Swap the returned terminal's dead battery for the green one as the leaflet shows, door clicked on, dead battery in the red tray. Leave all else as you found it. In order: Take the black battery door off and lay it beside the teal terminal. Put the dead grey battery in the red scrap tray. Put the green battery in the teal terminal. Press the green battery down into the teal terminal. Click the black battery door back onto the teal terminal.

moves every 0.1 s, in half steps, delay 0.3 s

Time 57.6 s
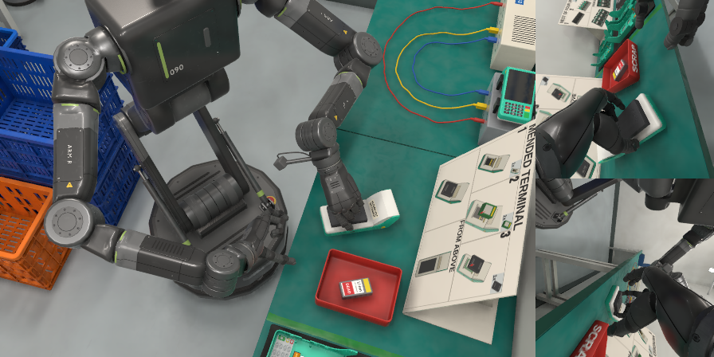C557 R499764383580558515482499598090t515494624i524600625m506599625r490540566l479539559e395719372 L535772404536593505483501599045t515494625i515412625m506457573r490460563l479461558e547734497

L476426514t500501500
L461422524
L447430532e508482482
L444440535
L451454530
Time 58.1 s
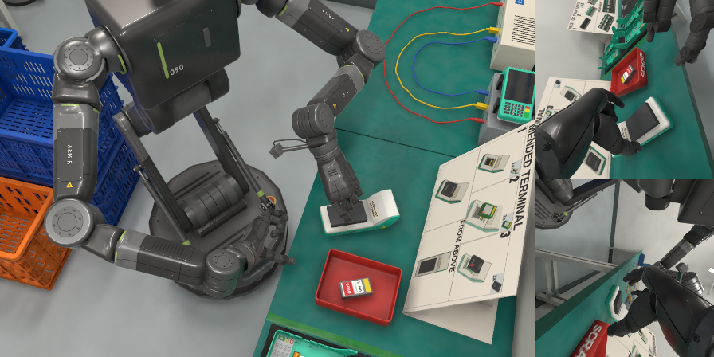C557 R499764383580558515482499598090t515494624i524600625m506599625r490540566l479539559e395719372 L531757407536593505484501599051t515498625i515408625m506456574r490460566l478461559e549730495

L465466522
L481482513
L493492505
hold
hold
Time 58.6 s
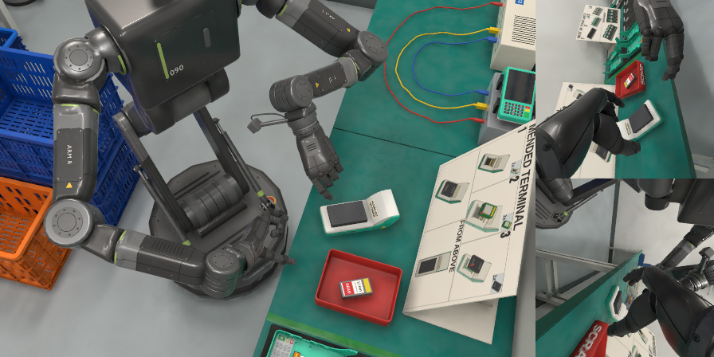C557 R499764383580558515482499598090t515494624i524600625m506599625r490540566l479539559e395719372 L522747413536593505483502599051t515498625i515408625m506456574r490460566l478461559e549728491

hold
hold
hold
hold
hold
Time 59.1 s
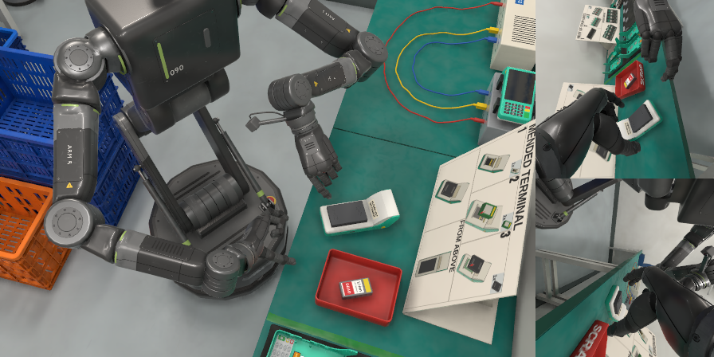C557 R499764383580558515482499598090t515494624i524600625m506599625r490540566l479539559e395719372 L521747413536593505483501599051t515498625i515408625m506456574r490460566l478461559e549728490

hold
hold
hold
hold
hold
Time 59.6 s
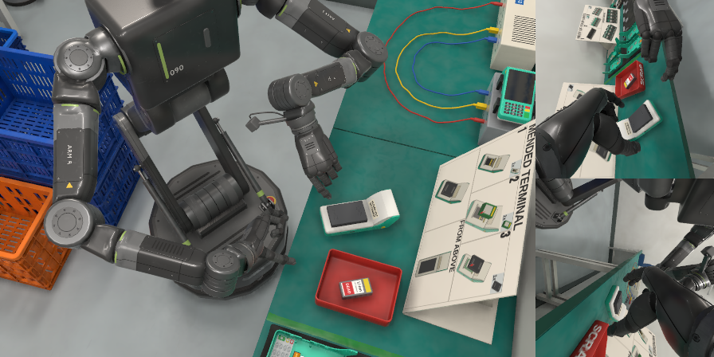C557 R499764383580558515482499598090t515494624i524600625m506599625r490540566l479539559e395719372 L521747413536593505483501599051t515498625i515408625m506456574r490460566l478461559e549728490

done
